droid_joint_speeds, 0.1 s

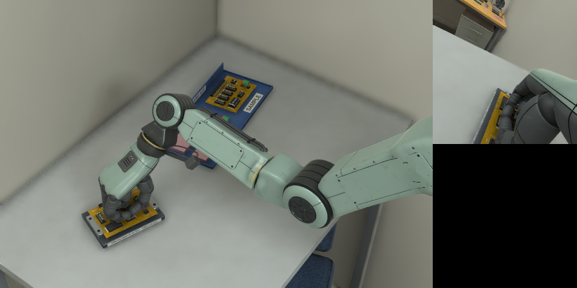R joints 0 32 66 37 -84 -69, 699 129 29, 1 3 -100, 35 94 4, 0, tips 22 46 129, 26 63 130, 8 52 89, -13 48 79. Torso joints 784. Base. Camera -57 782 1193, 45 -56 -69, -78 -63 1

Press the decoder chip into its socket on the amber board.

[-0.01, 0.04, -0.19, 0.01, 0.12, -0.08, 1.00, 0.000, -0.033, -0.011, 0.002, -0.012, -0.002, 0.000, 0.000, 0.000, 0.000, 0.000, 0.000, -0.001, 0.000, 0.000, 0.00]
